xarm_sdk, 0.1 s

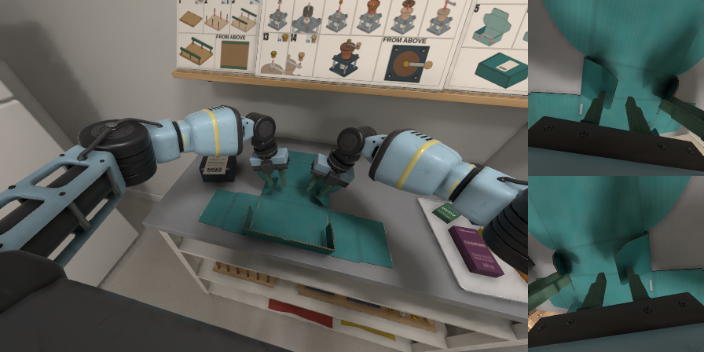R 609 -46 61, 0 30 -95, -1 -95 -30, 36. L 612 82 61, -1 -29 -96, -1 -96 29, 37. Base. Head 14 44. Camera 172 20 514, 70 17 -69, 24 -97 0
right.set_servo_cartesian([608.9, -46.0, 60.7, -162.6, 0.0, -0.5])
right.set_gripper_position(282)
left.set_servo_cartesian([611.7, 81.8, 61.5, 162.8, 0.5, -0.5])
left.set_gripper_position(282)
base.move(0.0, 0.0, 0.0)
head.move(13.9, 43.6)

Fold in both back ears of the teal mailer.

right.set_servo_cartesian([607.9, -42.2, 39.7, -162.1, 0.1, -0.5])
right.set_gripper_position(236)
left.set_servo_cartesian([610.5, 78.5, 39.4, 162.4, 0.3, -0.6])
left.set_gripper_position(228)
base.move(0.0, -0.1, 0.0)
head.move(13.7, 43.6)
